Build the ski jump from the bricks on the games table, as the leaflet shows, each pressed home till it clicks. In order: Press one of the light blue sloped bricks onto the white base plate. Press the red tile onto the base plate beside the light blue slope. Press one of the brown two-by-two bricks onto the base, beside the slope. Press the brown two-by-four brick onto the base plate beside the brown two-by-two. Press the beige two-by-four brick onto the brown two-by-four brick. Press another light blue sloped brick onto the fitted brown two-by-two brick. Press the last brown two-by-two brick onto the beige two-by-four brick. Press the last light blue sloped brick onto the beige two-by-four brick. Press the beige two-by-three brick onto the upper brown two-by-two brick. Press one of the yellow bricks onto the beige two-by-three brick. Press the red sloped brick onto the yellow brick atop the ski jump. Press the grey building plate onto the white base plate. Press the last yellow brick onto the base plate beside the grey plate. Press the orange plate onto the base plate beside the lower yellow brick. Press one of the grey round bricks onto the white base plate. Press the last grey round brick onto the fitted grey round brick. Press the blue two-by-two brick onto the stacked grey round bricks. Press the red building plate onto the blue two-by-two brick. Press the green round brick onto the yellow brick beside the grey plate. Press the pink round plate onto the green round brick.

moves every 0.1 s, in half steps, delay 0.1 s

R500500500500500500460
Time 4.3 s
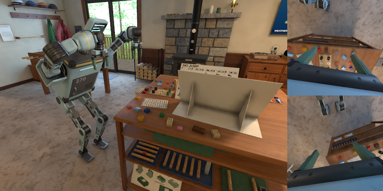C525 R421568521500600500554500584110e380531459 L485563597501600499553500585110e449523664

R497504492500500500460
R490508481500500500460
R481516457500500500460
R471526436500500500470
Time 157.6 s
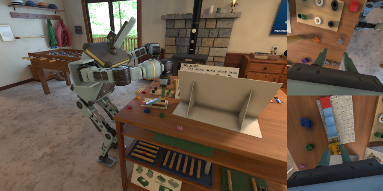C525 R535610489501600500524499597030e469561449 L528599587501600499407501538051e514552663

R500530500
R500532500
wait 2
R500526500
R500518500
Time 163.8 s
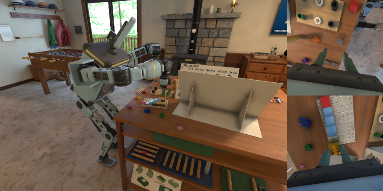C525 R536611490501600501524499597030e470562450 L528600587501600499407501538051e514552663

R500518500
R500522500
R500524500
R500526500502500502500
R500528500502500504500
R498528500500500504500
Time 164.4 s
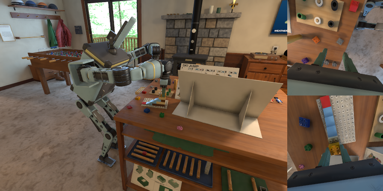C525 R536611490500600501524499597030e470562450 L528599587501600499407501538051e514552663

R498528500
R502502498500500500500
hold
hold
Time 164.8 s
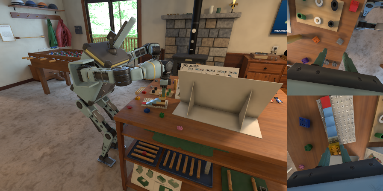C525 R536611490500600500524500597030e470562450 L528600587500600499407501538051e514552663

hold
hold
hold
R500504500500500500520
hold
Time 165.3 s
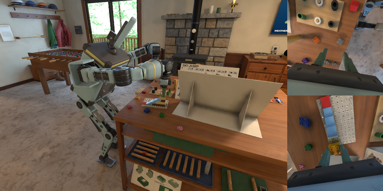C525 R536611489500600500524500597030e470562450 L529600587500600499407501538051e514552663

hold
hold
R500496502
R500486500
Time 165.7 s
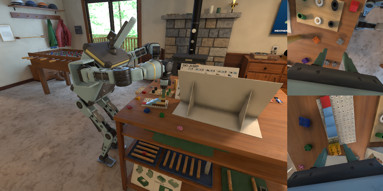C525 R536612489500600500524500597050e470562450 L529600587500600499407501538051e514552663

R500474498
R491456491
R477444480
R457452461
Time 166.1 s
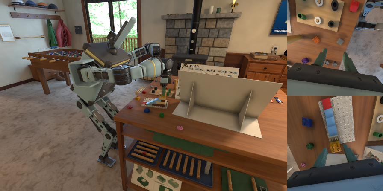C525 R535605488500600500524500597050e468558448 L529600587500600499407501538051e514552663

R440470444
R430486435
R428498435
R428514435
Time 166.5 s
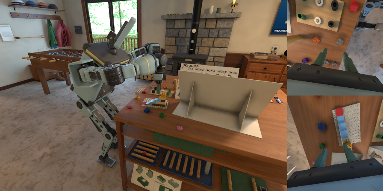C525 R524599478500600500524500597050e459557438 L529600587500600499407501538051e514552663

R432528439e432516443
R447544452e443516456
R462554467e460522471
R479548483
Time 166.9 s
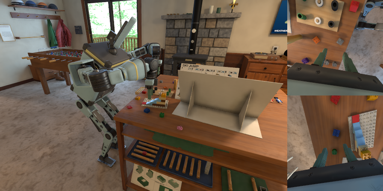C525 R509604465500600500524499597050e445560425 L528599587500600499407501538051e514552663

R492534493
R500518500
hold
hold
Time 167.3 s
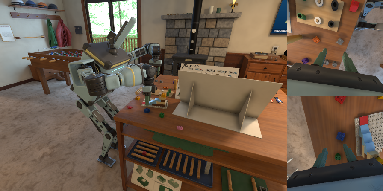C525 R507612463500600500524500597050e442564423 L529600587500600499407501538051e514552663

hold
B500499500
B500496500
B500491500
B500486500
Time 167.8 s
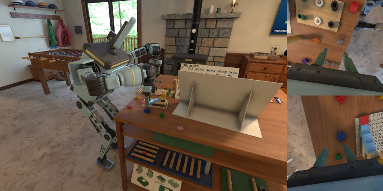C525 R506612462500600500524500597050e441564421 L528600586500600499407501538051e513552661

B500482499
B500478499
B499474499
B499470500
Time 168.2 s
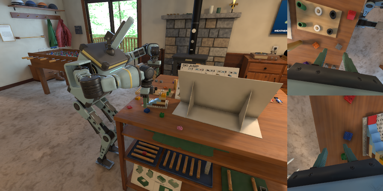C525 R503612455500600500524500597050e438564416 L525600579500600499407501538051e511552655

R498500498 B500468500
B500466499
B500464499
B499463499
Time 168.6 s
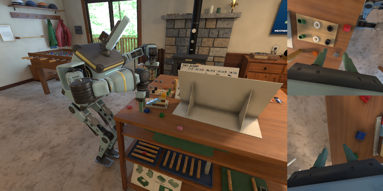C525 R496612439500600500524500597050e431564399 L518600563500600499407501538051e503552639

B499463499
B500463499
B500463499
B500465499
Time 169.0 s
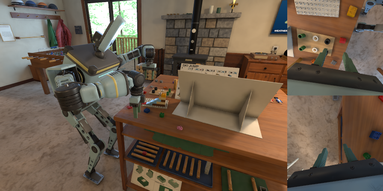C525 R489612426500600500524500597050e425564388 L512600550500600499408501538051e499552627

B499467499
B499470500
B500473500
B500476499
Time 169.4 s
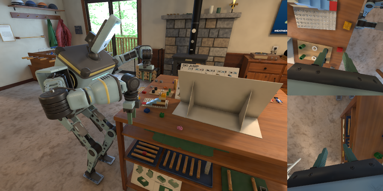C525 R483612413500600500524500597050e419564375 L506599537501600500408501538051e493552614

B500480499
B500484500
B500489500
B500494500
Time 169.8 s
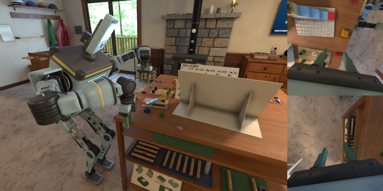C525 R480612405500600501525500597050e415564366 L503599529501600500408501539051e489552605

hold
hold
hold
hold
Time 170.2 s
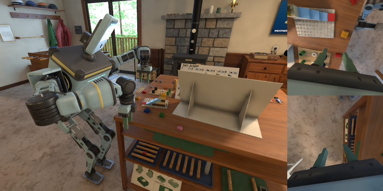C525 R479612405500600500525500597050e414564365 L502600529500600499408501539051e488552604

hold
R496490500 L500508508
R488480497 L499516520
R470472492 L500528534
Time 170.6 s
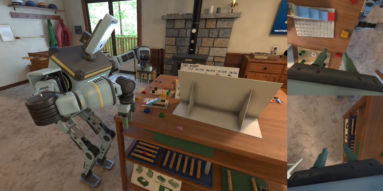C525 R478610405500600500525500597050e413563365 L502601531500600499408501538051e487553606

R449468489 L499540548
R431470484 L499552558
R419474481 L498558564
R411478481 L498558562
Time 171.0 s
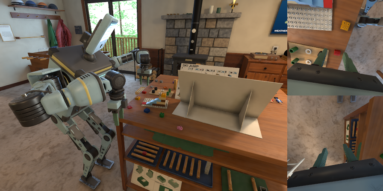C525 R467604402500600500525500597050e405561361 L502610541500600499408501538051e482560613

R413480481 L499554552
R421484481e425496484 L500548536
R431488482e431496488 L501540520
R451492487 L499530510
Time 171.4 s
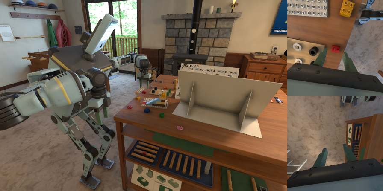C525 R449600398501600500525500597050e388561356 L502622551500600500408501538051e473568621

R470494494 L500520502
R486496497 L502510500
hold
L500500500
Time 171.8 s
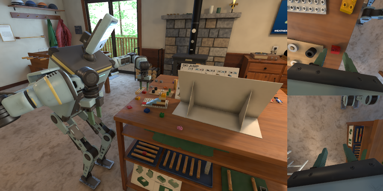C525 R443599397500600500525500597050e380561355 L502625551501600500408501538051e472569622

hold
hold
L500506504500494502500
L502514506500492502500
L502524504500494502500
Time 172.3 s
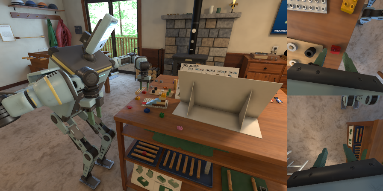C525 R443599397500600500525500597050e381561355 L502627552500600500406500535051e471569622

L500528502
L498522500
L498514500
L500508500
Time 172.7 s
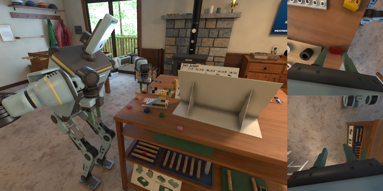C525 R443599397500600500525500597050e381561355 L502632552499600500406499534051e472570622

hold
hold
L500498500500500500460
L500498500500500500460
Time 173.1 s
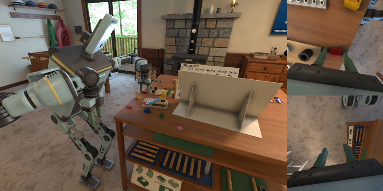C525 R443599397500600500525500597050e381561355 L502632552499600500406499534042e472570622

L500500500500500500460
L500500500500500500469
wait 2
L500484500
L500466498500506500500
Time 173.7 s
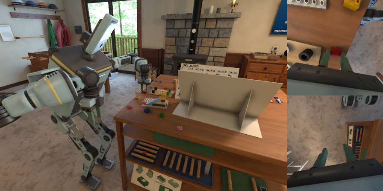C525 R443599397500600500525500597050e381561355 L502632552499600500406499534031e472570622

L505442490500522500500
L513424479502538500500
L525420455502546500500e546458463
L536428436500552500500e561446443
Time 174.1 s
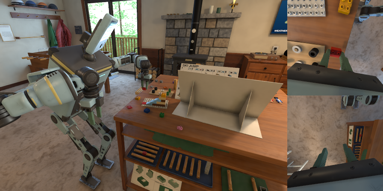C525 R443599397500600500525500597050e381561355 L504618549500600500415499552031e477565618

L545444422500552500500e566444430
L547460413500552500500
L547468409500552500500
L549468407498554500500
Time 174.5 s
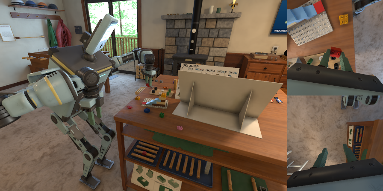C525 R443599397500600500525500597050e381561355 L512607534500600501438499578031e488556606

L551470409498554500500
L549470409500552500500
L549470409500552500500e536476404
L549472409498552500500e528476403
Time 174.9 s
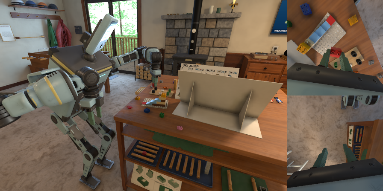C525 R443599397500600500525500597050e381561355 L525599511499600501478499598031e501548580

L549480411498550500500
L547492417500548498500
L536514438500540498500
L522534461498530500500
